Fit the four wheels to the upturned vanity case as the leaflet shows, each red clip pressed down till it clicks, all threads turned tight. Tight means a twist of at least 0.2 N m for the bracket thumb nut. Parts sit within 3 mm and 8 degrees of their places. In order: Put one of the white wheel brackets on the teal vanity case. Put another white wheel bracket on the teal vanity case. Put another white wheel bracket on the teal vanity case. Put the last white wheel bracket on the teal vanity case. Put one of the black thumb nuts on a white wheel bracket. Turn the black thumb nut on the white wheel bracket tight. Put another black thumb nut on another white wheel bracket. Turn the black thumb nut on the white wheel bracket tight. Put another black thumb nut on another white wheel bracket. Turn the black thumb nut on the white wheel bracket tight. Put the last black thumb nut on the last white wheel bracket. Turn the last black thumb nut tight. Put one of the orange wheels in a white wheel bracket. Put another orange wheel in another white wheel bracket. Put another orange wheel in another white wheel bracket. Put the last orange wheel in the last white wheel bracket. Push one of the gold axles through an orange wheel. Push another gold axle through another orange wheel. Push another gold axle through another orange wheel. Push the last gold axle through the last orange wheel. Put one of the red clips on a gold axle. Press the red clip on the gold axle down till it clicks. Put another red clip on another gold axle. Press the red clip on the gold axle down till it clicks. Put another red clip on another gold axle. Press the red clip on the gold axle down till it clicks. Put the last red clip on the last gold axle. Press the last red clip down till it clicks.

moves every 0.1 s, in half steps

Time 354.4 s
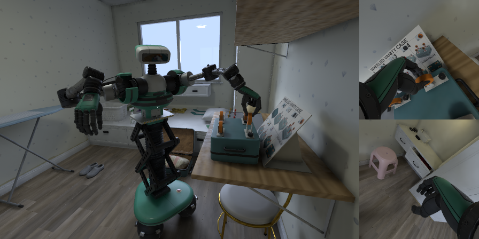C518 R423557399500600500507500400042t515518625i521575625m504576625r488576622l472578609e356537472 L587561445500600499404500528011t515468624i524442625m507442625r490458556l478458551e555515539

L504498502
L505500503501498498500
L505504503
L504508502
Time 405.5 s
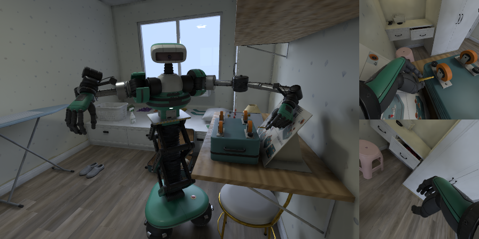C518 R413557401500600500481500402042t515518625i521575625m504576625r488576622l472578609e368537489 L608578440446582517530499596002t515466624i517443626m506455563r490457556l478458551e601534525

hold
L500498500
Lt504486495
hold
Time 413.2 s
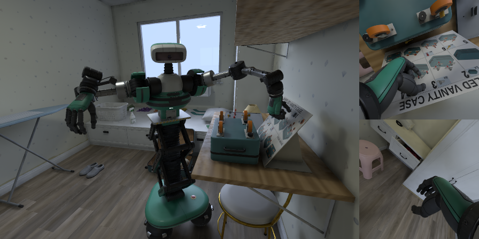C518 R413556401500600500481500402042t515518625i521575625m504576625r488576622l472578609e368537489 L634564450586549513550414491015t515474625i515433626m506456574r490460566l479461560e594513520

hold
Li500499500
Lt509496500i500490500m500500504
Lt535479494i499466497m499496523r500501512l500501503
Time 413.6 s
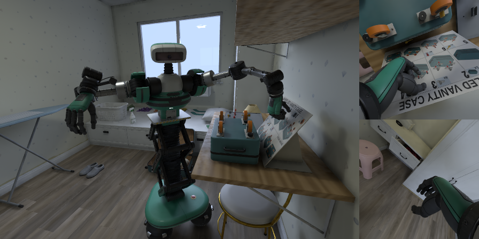C518 R413557401500600500481500402042t515518625i521575625m504576625r488576622l472578609e368537489 L634565450586549513551414491015t521472625i515426626m506457577r490460567l479461560e594513520

Lt549460480i503444487m497459549r497484541l498497523
Lt540446464i510443477m497406533r493437551l490467543
Lt507442456i509463479m500402503r493403521l484429530
Lt489459468i508484487r496415488l482422498
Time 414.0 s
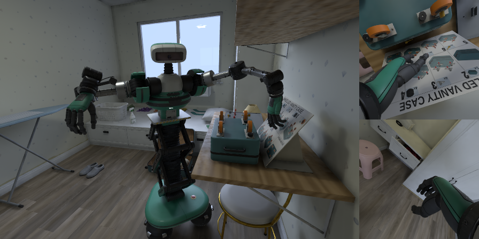C518 R413557401500600500481500402042t515518625i521575625m504576625r488576622l472578609e368537489 L634565450586549513551414491031t568408583i523363604m504361615r483381617l467410605e594513520

Lt488480484i504493493
Lt492494497i503495494m500491491
Lr500496496
Lt498499500l500499499
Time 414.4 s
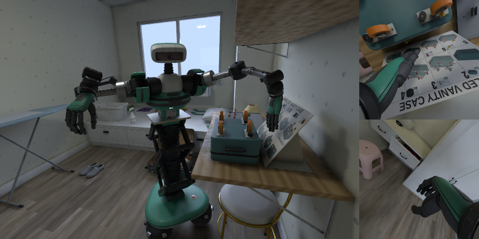C518 R413557401500600500481500402042t515518625i521575625m504576625r488576622l472578609e368537489 L634565450586549513551414491029t556397575i527357597m504347602r483355598l460378585e594513520

Li500499499r500499498
Lr499498498
Lt499500500
Lr500499498
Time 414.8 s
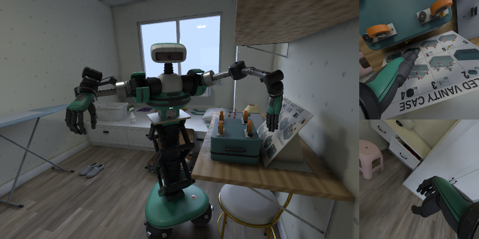C518 R413557401500600500481500402042t515518625i521575625m504576625r488576622l472578609e368537489 L634565450586549513551414491030t555396574i527357597m504346602r482355598l460377585e594513520

L500512496496502503500r500498498
L499528490491506509500
L499540486485510515500r500499498
L500542484481512517500r500498498
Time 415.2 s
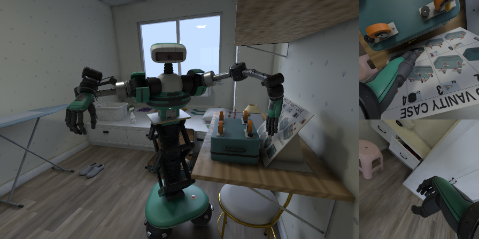C518 R413557401500600500481500402042t515518625i521575625m504576625r488576622l472578609e368537489 L634571447582556504557418495030t555396574i527357597m504346602r482356599l460377585e596515522

L499544486478514520500
L499544486478514520500r500499498
L499544486478514520500r500498498
L498544487479514523500
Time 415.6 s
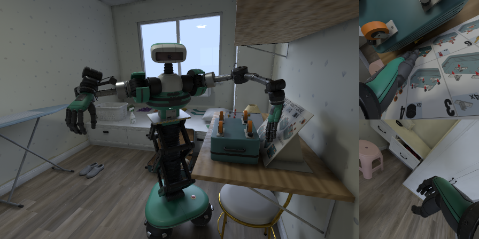C518 R413557401500600500481500402042t515518625i521575625m504576625r488576622l472578609e368537489 L633582443573567486568427501030t555396574i527357597m504346602r483356599l460377585e601521528

L500546488479514523500r500499498
L501546489478514520500r500498498e515522526
L502542492482512515500
L501536494487508511500r500499498
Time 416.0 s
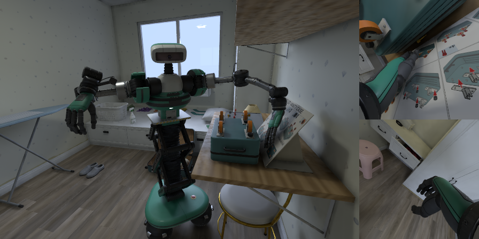C518 R413557401500600500481500402042t515518625i521575625m504576625r488576622l472578609e368537489 L632592441561573470578437504030t555396574i527357597m504346602r483355598l460377585e604526533

L499524497r500498498
hold
Lr499498497
Lr499498498
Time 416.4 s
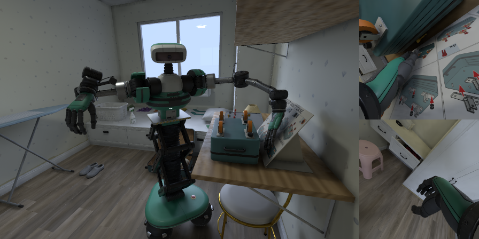C518 R413557401500600500481500402042t515518625i521575625m504576625r488576622l472578609e368537489 L632594440560574468579438505030t555396574i527357597m504346602r482356599l460377585e605528533

hold
hold
hold
L500500500r500501500
L497504501499502502500
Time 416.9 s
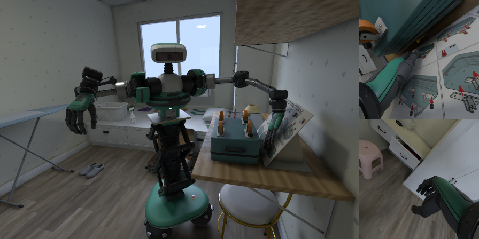C518 R413557401500600500481500402042t515518625i521575625m504576625r488576622l472578609e368537489 L632594440560574468579438505030t555396574i527357597m504346602r482354596l460377585e605528533

L493508501r500501501
L493508501
L493508501502502501500
L492508502
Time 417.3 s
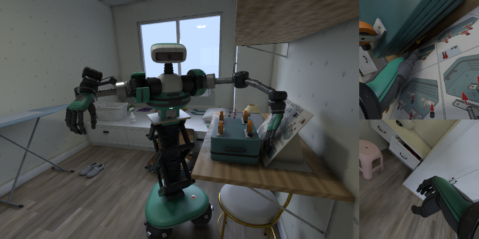C518 R413557401500600500481500402042t515518625i521575625m504576625r488576622l472578609e368537489 L631596441558574468579439503030t555396574i527357597m504346602r482355597l460377585e605528533

L492508502
L495508502
L495508502
L494508503
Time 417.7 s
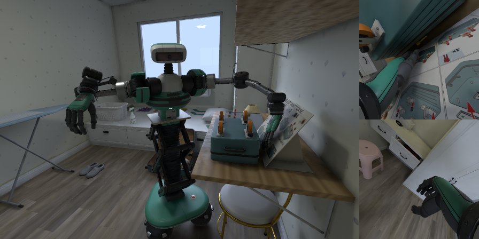C518 R413557401500600500481500402042t515518625i521575625m504576625r488576622l472578609e368537489 L629598441558575468579439503030t555396574i527357597m504346602r482355597l460377585e605529534

L494508503
L493508501
L493510501
L494510503
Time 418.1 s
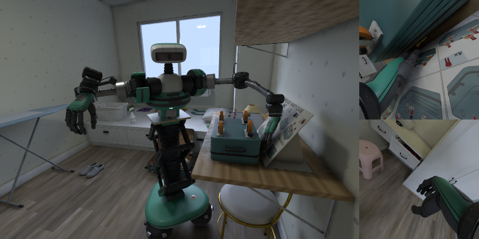C518 R413557401500600500481500402042t515518625i521575625m504576625r488576622l472578609e368537489 L628600441558575468579439503030t555396574i527357597m504346602r482355597l460377585e605530534

L495510504
L495508502
L495508502
L495510502
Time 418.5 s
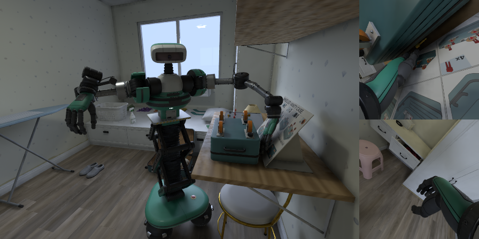C518 R413557401500600500481500402042t515518625i521575625m504576625r488576622l472578609e368537489 L627602442558575468580439503030t555396574i527357597m504346602r482355597l460377585e605530535

L496510503
L496510503
L496510503
L497510505
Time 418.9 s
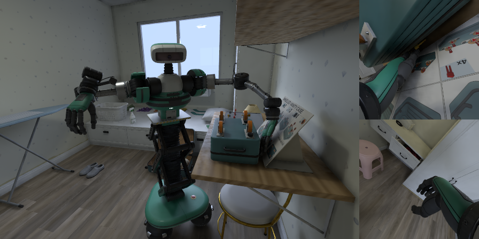C518 R413557401500600500481500402042t515518625i521575625m504576625r488576622l472578609e368537489 L626605442558575468579439503030t555396574i527357597m504346602r482355597l460377585e605531535

L497508505
L498506508
L501504510
L503502511
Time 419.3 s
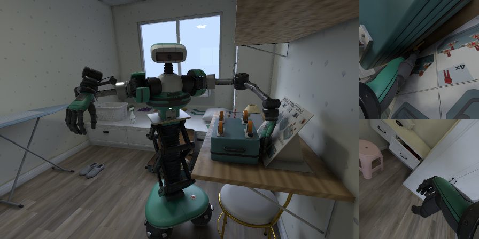C518 R413557401500600500481500402042t515518625i521575625m504576625r488576622l472578609e368537489 L626606444558575468580439503030t555396574i527357597m504346602r482355597l460377585e606532536

L503500511
L503498511
L503498511
L503498511
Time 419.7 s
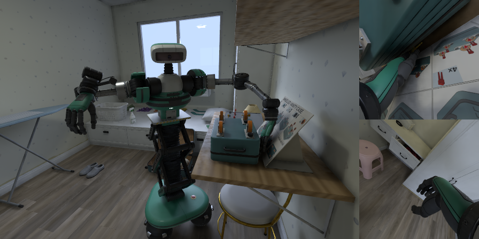C518 R413557401500600500481500402042t515518625i521575625m504576625r488576622l472578609e368537489 L626606446558575468580439503030t555396574i527357597m504346602r482355597l460377585e607531539

L503498511
L503500511
L503500511
L503500511
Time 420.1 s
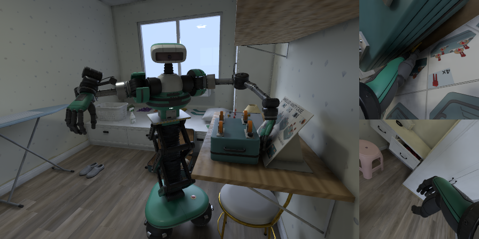C518 R413557401500600500481500402042t515518625i521575625m504576625r488576622l472578609e368537489 L627606448558575468580439503030t555396574i527357597m504346602r482355597l460377585e607531541

L503498511
L502498513
L502500513e502492508
L505500512
